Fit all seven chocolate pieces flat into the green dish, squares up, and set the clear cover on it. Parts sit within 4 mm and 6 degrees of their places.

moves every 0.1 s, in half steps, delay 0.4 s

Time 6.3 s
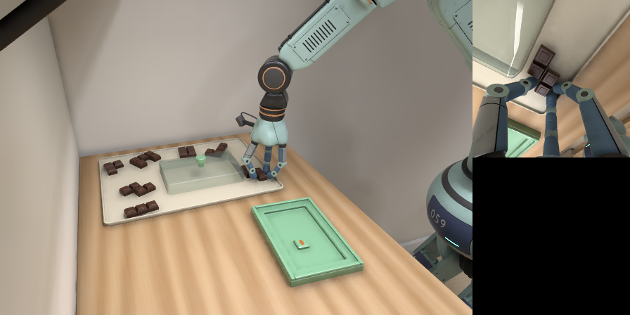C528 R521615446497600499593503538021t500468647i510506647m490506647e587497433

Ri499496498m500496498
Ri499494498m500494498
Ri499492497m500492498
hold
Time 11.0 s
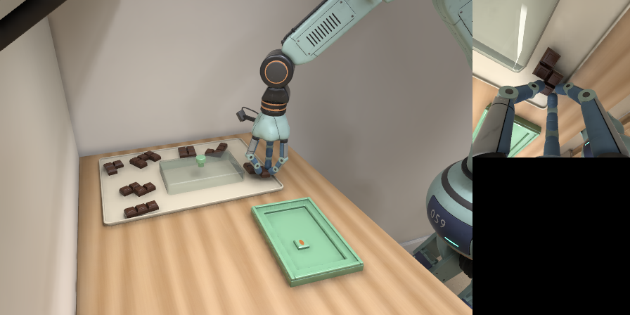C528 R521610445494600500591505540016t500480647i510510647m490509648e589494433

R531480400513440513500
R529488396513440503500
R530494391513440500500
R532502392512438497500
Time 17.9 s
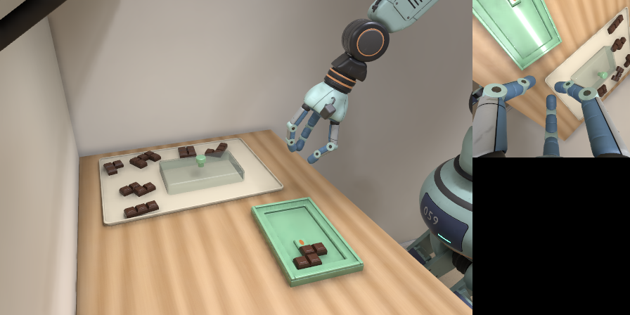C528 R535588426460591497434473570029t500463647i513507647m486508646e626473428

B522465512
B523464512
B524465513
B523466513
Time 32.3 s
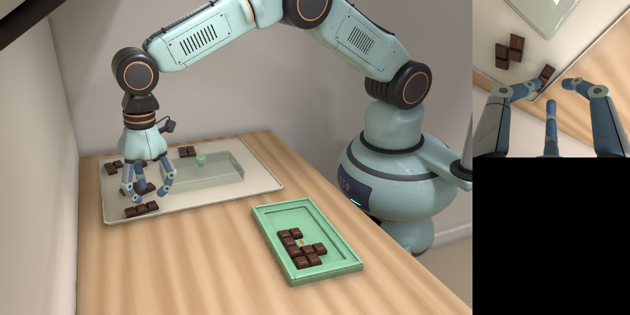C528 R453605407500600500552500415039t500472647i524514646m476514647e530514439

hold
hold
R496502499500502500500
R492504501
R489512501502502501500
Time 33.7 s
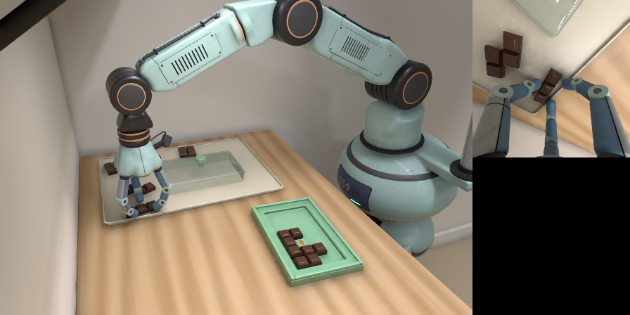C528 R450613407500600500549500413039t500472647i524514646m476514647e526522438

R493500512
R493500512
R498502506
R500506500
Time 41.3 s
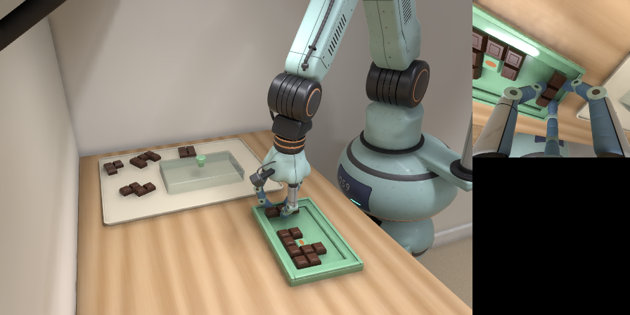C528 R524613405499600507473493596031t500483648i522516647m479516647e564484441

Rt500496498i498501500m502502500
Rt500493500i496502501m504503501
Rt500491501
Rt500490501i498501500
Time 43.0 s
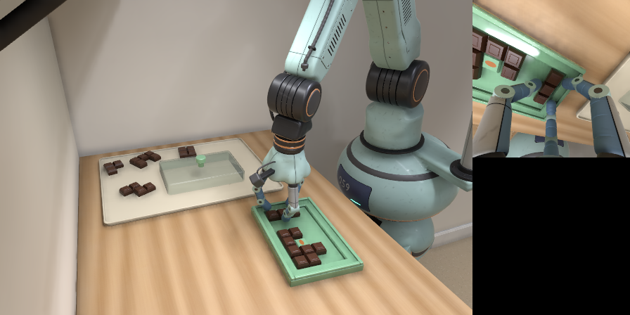C528 R524613405499600507473493596039t500475647i525514646m475514647e564484441

hold
hold
R500496500
R498480499e500480500
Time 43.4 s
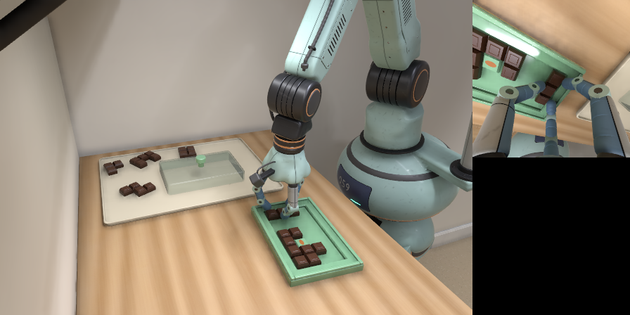C528 R524613405499600507473493596035t500480647i525514646m475514647e564484441

R498462499e500460497
R496452499499500502500e500450497
R496448499e501448498
R498452499e498450496
R500462500e495452491
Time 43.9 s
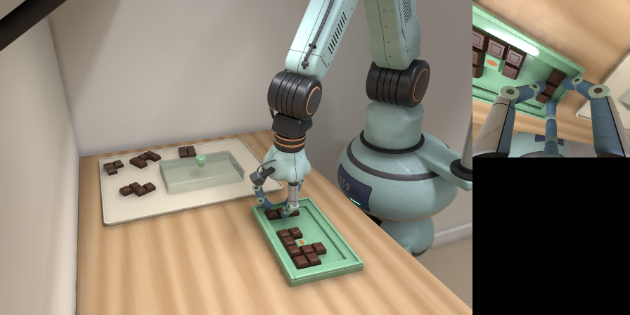C528 R525611405499600507473493596035t500481647i525514646m475514647e564483441

R503476502e488458483
R505490504501500498500e488472483
R506502502
hold
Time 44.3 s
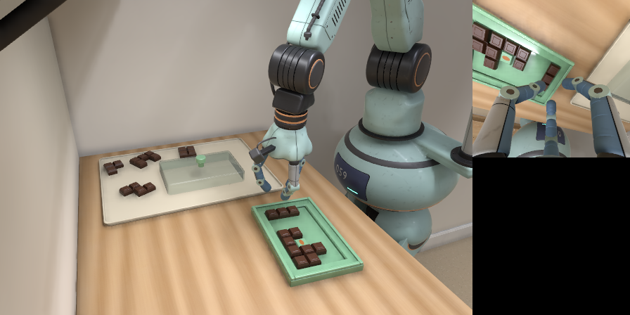C528 R524599404498600506473493596035t500481647i525514646m475514647e564471441

hold
hold
R479498507498500503500
R461500517491498508500
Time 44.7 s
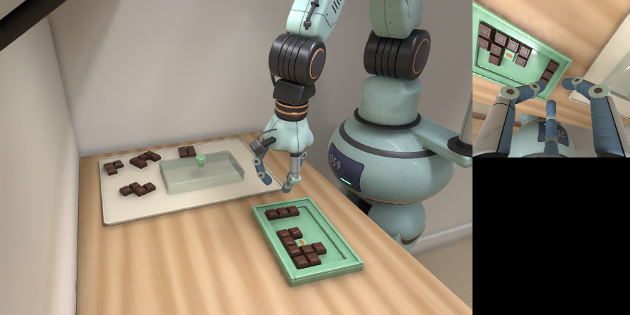C528 R524597405499600507473493596035t500481647i525514646m475514647e562465438

R436500536483492515500
R411500552478490521500
R386500563483490522500
R371502569492490519500
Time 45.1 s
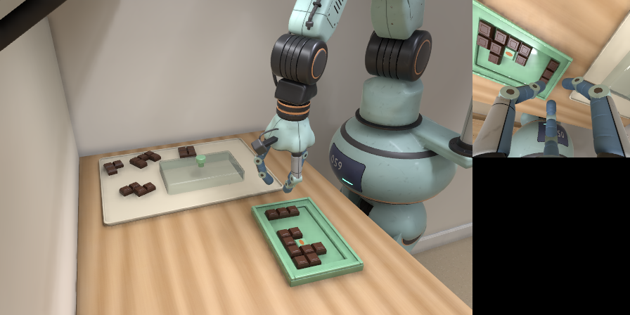C528 R523597406498600506473493596035t500481647i525514646m475514647e562465439

R364504568500490516500
R363504570507490511500
R363504570508490506500
R363506570508490506500
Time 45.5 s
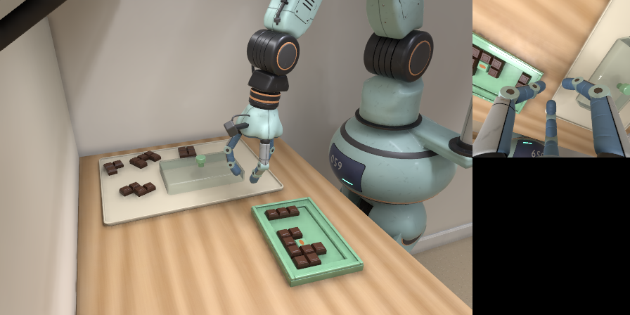C528 R505597415485599492467502594035t500481647i525514646m475514647e557465446

R363508570508490506500
R367508568508490503500
R372510564508490496500
R379512559507490491500
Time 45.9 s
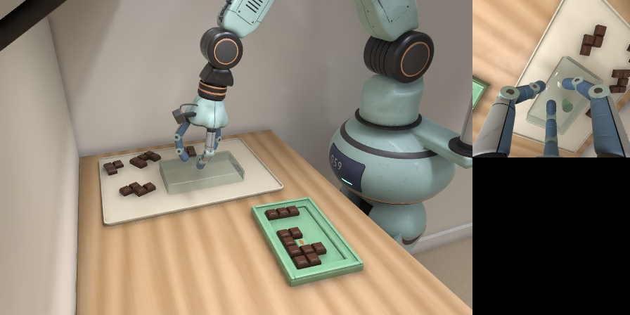C528 R475598431479598493460498591035t500481647i525514646m475514647e544472452

R397514549504490485500
R418514539502492481500
R435514530501494483500
R449514523500494484500
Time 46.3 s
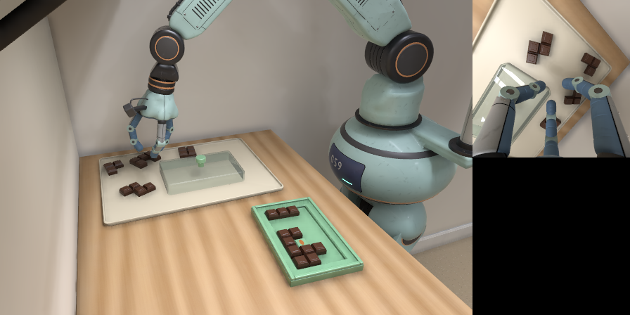C528 R446599446479598496453493588035t500481647i525514646m475514647e527486457

R464514517500494487500
R474516510499496492500
R485516506498498496500
R492518504
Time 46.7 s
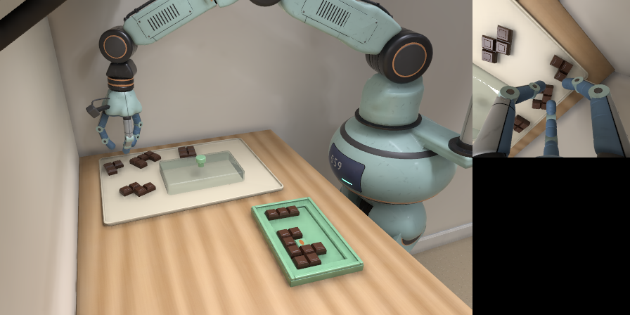C528 R427602456493600498447499585035t500481647i525514646m475514647e512509462

R496512502
hold
hold
hold
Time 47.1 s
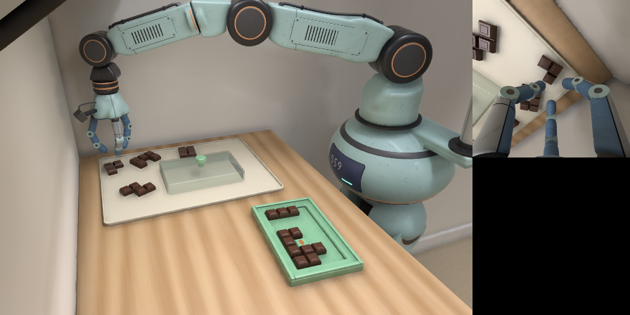C528 R422606459501600497444504583035t500481647i525514646m475514647e506528464

Rt500495499i496498501m503498501
hold
Rt500494499m504498501
Rt500492500i496498501m504498501
Rt500492501i496498501m504498501
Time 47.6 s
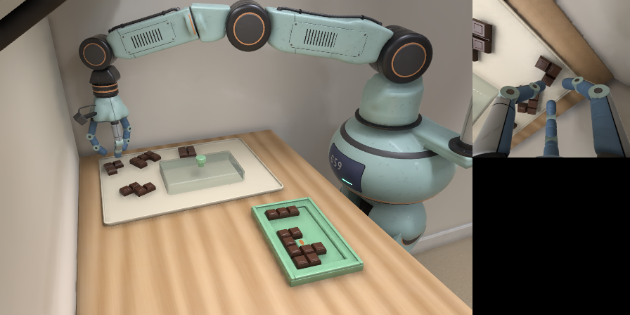C528 R421607459501600496444504583035t500481647i525514646m475514647e506530464

Rt500491501m504498501
Rt500492500i496498500m505497499
Ri495497500m506496499
Ri495497499m506496498
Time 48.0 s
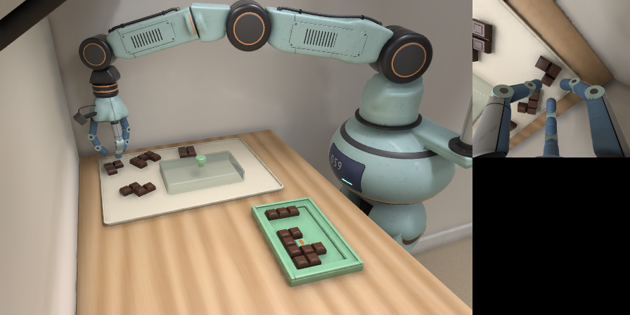C528 R421607459501600496444504583034t500473646i521512648m479512648e506530464

Ri494497498m505497498
Ri495497499
Ri497498499
hold
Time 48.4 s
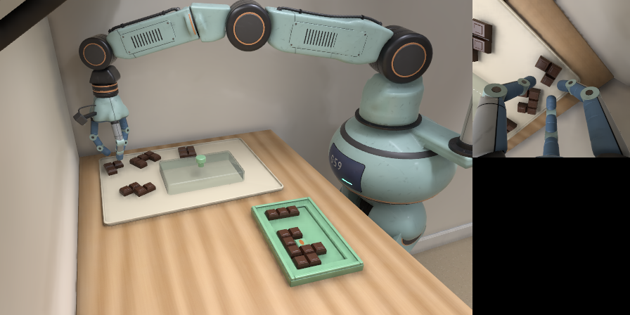C528 R421607459501600496444504583033t500463646i516510648m485509648e506530464

R496504502
R493508505499500502500
R493516505
R495520503499500502500
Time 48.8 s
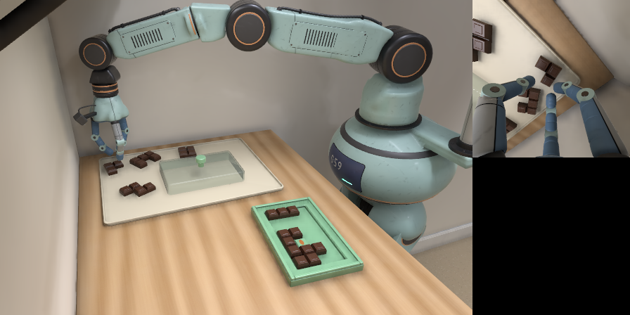C528 R421607459501600496444504583026t500462646i511506647m489506646e506530464

R496528502
R497526500
R500522500
R501514498
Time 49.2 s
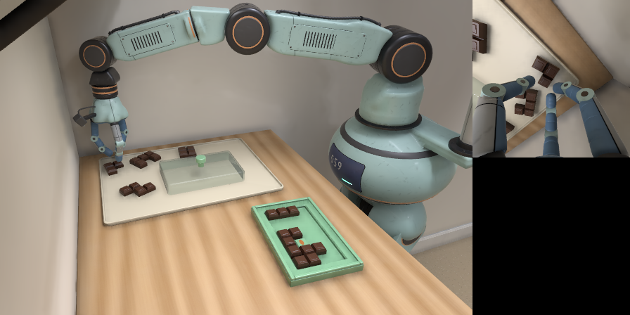C528 R420609460501600496444504583025t500462646i510506647m489506646e505533464

hold
R498502499
Rm501499501
Ri501500501m502499501
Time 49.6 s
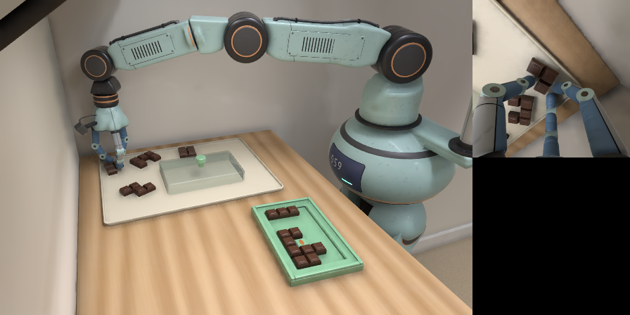C528 R420615460500600496444504583025t500462646i510506647m489506646e505537465

Rm503499501
R500498500m501499500
R500496500m499501501
Ri500500499m497501500
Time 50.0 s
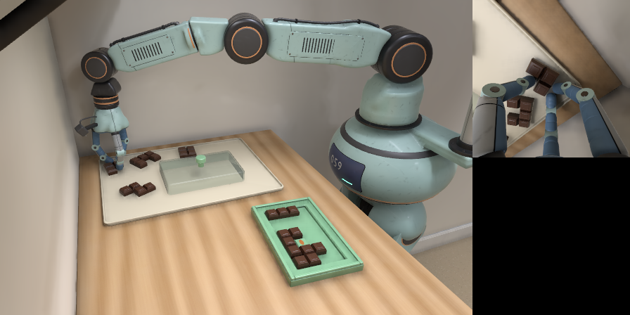C528 R420615460500600496444504583024t500462646i510506646m490506646e505538465

Rm498501500
R500498500
hold
hold
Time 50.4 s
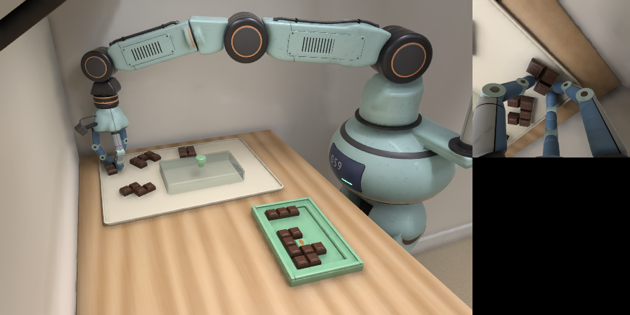C528 R420615460500600496444504583024t500462646i511506647m491505647e505537465

R500502500
R500504500
R500504500
hold
hold
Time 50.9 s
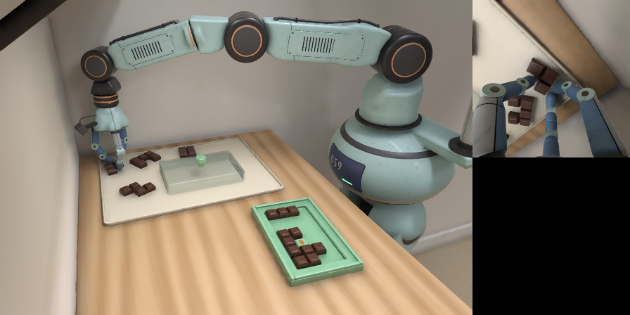C528 R420615460500600496444504583025t500462646i510506646m490506647e505537465

Rt500504502
hold
Rt500505502m499501500
Rt500508500
Rt500509500
Rt500510499i500500501
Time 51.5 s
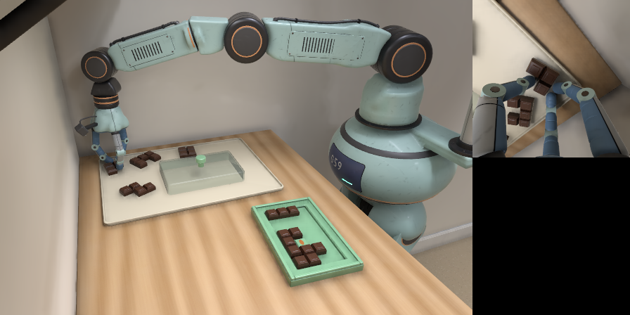C528 R420615460500600496444504583024t500463647i510506646m490506647e505537465

Rt500511498m500499500
Rt500513496i499498501m501497500
Rt500514495i499496500m501494500
Rt500515495i499493499m501491499
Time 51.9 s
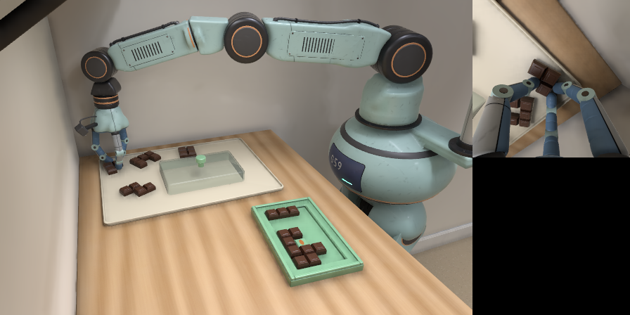C528 R420615460500600496444504583020t500470649i510506646m490507647e505537465

Rt500515494i498491497m503491497
Ri499492497
R500500500
R501486498
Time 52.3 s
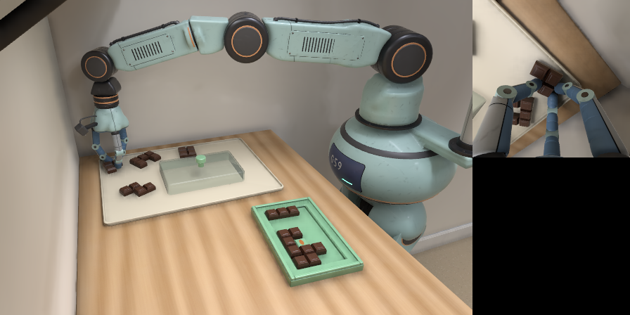C528 R420615460500600496444504583019t500475648i510509648m490509648e505537465

R504468498500498500500
R511456493501492506500
R521452486501484508500
R533454481503476512500
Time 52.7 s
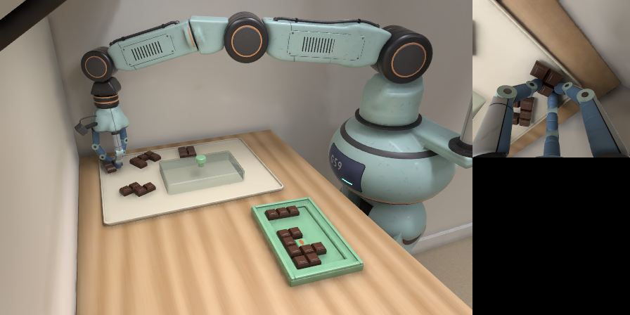C528 R420615460500600496444504583018t500475648i510509647m490509648e505537465

R544462476503468518500
R558466469505460522500
R570472461507454521500
R583474453509446520500
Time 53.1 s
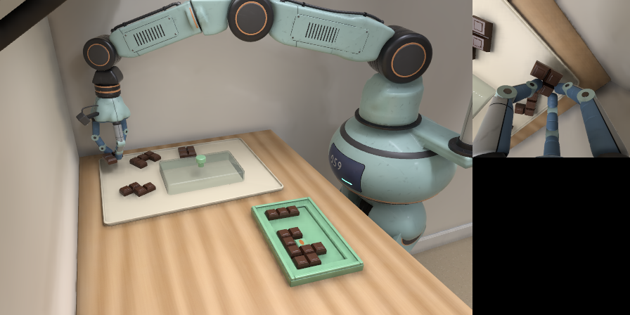C528 R422606458497600496439501579018t500475648i510509647m490509648e508522463

R594476447511440519500
R601480440512438514500
R603486441512440507500
R601488440512440504500
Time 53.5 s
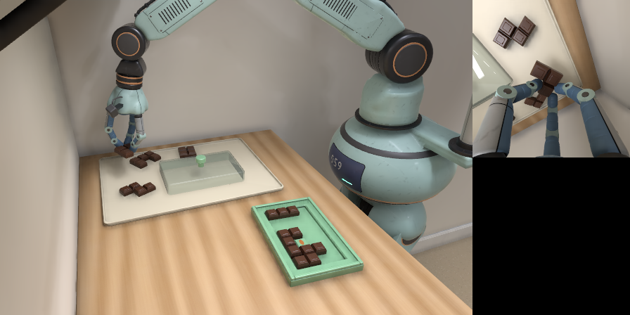C528 R433599451482598497419487557018t500475648i510509647m490509648e520495460

R601490440512440502500
R603494438513440500500
R603496438513440500500
R603498438510438500500
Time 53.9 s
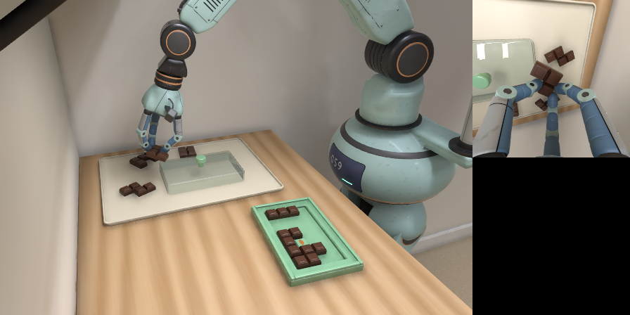C528 R455594438472596494404473513018t500475648i510509647m490509648e536477455

R604500437509438502500
R603502438510438503500
R603504438512438502500
R601508437511436499500
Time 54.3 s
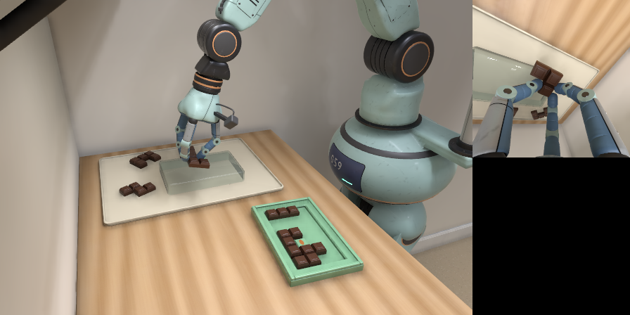C528 R477592424474596491410472466018t500475648i510509647m490509648e549469450

R600510439511436496500
R596514441513436493500
R592518443516434490500
R589524443518432484500
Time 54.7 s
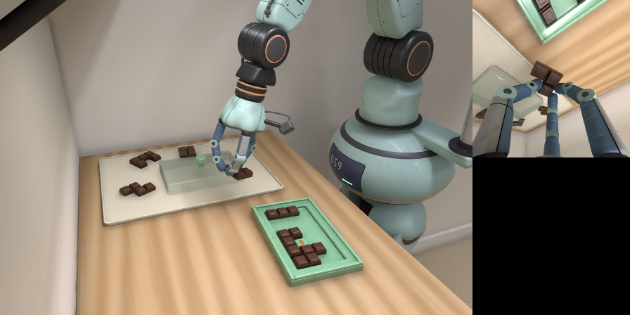C528 R500593410477596487437475426018t500475648i510509647m490509648e559464447

R582530445519434482500
R565540454518440484500
R546546468513452487500
R525542484506474492500
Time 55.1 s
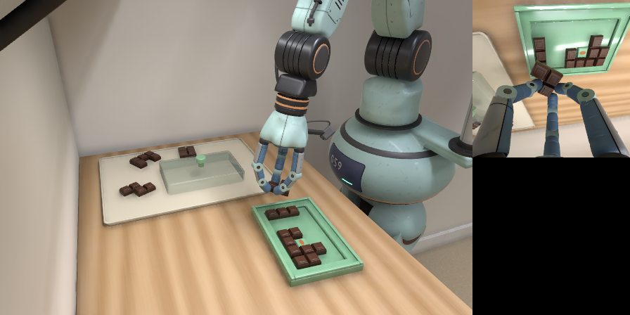C528 R521596397487598488481486403018t500475648i510509647m490509648e564463441

R509534495501492496500
R501518498498498499500
R500506500
hold
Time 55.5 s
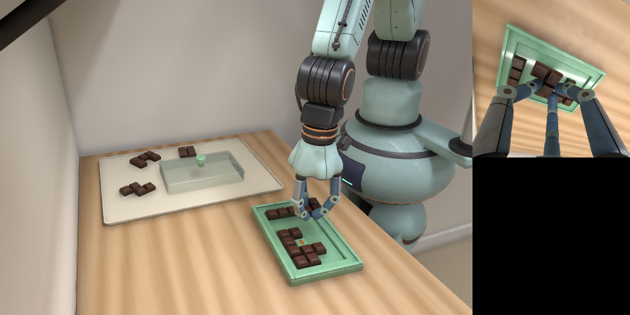C528 R536604388501600499524499403018t500475648i510509647m490509648e563470429

hold
hold
R498502499
R498506499500502500500
